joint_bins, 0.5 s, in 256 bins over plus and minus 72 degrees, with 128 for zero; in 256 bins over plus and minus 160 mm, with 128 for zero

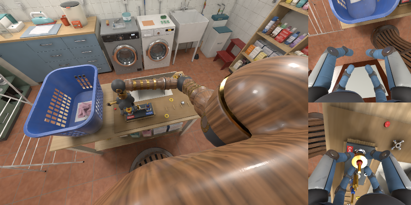R joints 36 56 -94 114 56 -100 125, 541 -35 910, 0 0 -100, 65 -76 0, 52, tips 0 -37 180, 36 0 179, 0 34 179, -35 -1 179. L joints 102 101 -65 132 115 -100 144, 385 479 1306, 0 0 -100, 34 -94 0, 60, tips 0 40 178, 40 0 178, 0 -40 179, -40 0 178. Torso joints 421. Base. Head -28 58. Camera 95 -30 1650, 46 -25 -85, -47 -88 0

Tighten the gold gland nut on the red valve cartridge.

126 145 117 128 139 144 37 72 128 128 127 128 128 128 128 128 128 128 128 128 128 128 128 128 128 128 128 78 128 128 128 128 128 128 128 128 128 128 128 128 128 128 128 128 128 128
